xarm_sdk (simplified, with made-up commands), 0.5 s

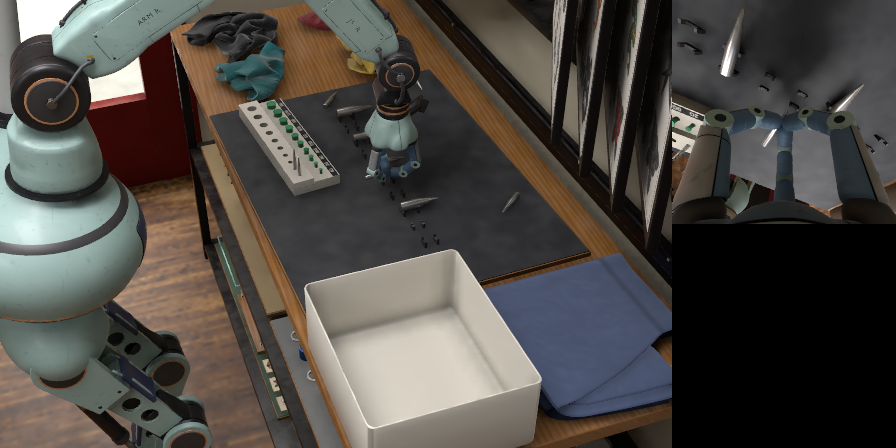R 536 -20 61, -2 10 -99, -2 -99 -10, 0, tips 0 -12 132, 6 3 132, -5 4 132. Base. Camera -45 -1430 1151, 25 74 -62, 94 -34 -3
arm.set_servo_cartesian([536.4, -20.0, 60.7, -174.3, 1.0, -0.9])
arm.set_gripper_position(2)
arm.move_thumb(0.0, -11.9, 132.3)
arm.move_index(5.9, 3.1, 132.2)
arm.move_middle(-4.6, 3.8, 132.4)
base.move(0.0, 0.0, 0.0)

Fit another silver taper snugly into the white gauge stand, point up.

arm.set_servo_cartesian([451.0, 16.0, 104.2, -175.9, -16.4, -8.0])
arm.set_gripper_position(41)
arm.move_thumb(0.0, 3.7, 120.3)
arm.move_index(-12.9, -7.8, 113.3)
arm.move_middle(14.3, -8.6, 112.9)
base.move(0.0, 0.1, 0.0)
